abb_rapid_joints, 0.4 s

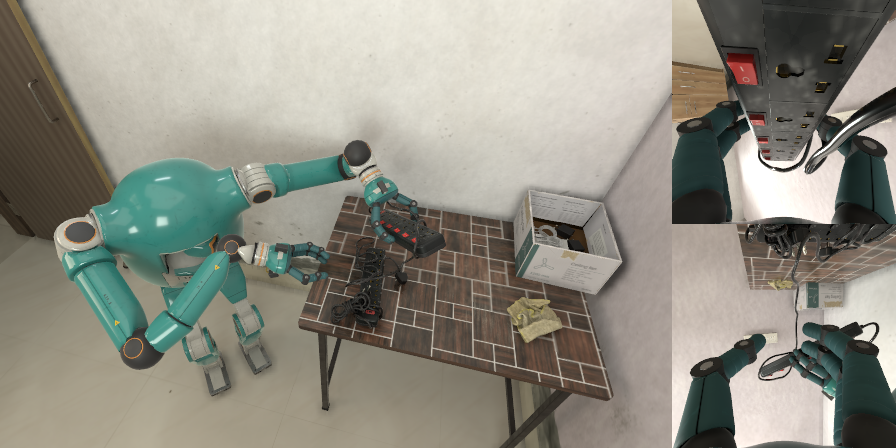R joints 98 14 -57 114 19 -67 -38, 421 280 234, 48 82 -30, -86 50 0, 40, tips 0 -29 145, 12 28 146, -12 27 147. L joints 9 81 61 123 73 -79 -77, 488 479 324, 85 7 -52, 7 97 23, 62, tips 0 39 145, 12 -40 146, -12 -40 147. Torso joints 355. Camera 977 -9 972, -63 37 -68, 51 86 0
T_ROB_R: MoveAbsJ [97.8,13.7,-56.8,114.0,19.0,-67.1,-37.7], vmax, fine, tool0;
T_ROB_R: g_MoveTo 40.0;
T_ROB_R: Set_thumb [0.0,-29.2,145.5];
T_ROB_R: Set_index [11.5,28.2,146.4];
T_ROB_R: Set_middle [-11.5,27.5,146.8];
T_ROB_L: MoveAbsJ [9.0,80.5,61.3,122.7,72.7,-78.8,-76.7], vmax, fine, tool0;
T_ROB_L: g_MoveTo 61.6;
T_ROB_L: Set_thumb [0.0,38.6,145.2];
T_ROB_L: Set_index [11.5,-40.0,146.4];
T_ROB_L: Set_middle [-11.5,-40.2,146.5];
Set_torso [355.4];

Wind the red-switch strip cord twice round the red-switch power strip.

T_ROB_R: MoveAbsJ [97.8,13.7,-56.8,114.1,19.0,-67.2,-37.7], vmax, fine, tool0;
T_ROB_R: g_MoveTo 39.7;
T_ROB_R: Set_thumb [0.0,-29.1,145.4];
T_ROB_R: Set_index [11.5,28.2,146.5];
T_ROB_R: Set_middle [-11.5,27.6,146.8];
T_ROB_L: MoveAbsJ [11.0,89.9,67.7,123.0,71.4,-89.0,-69.0], vmax, fine, tool0;
T_ROB_L: g_MoveTo 46.7;
T_ROB_L: Set_thumb [0.0,8.3,136.5];
T_ROB_L: Set_index [11.5,-14.9,141.3];
T_ROB_L: Set_middle [-11.5,-15.4,141.7];
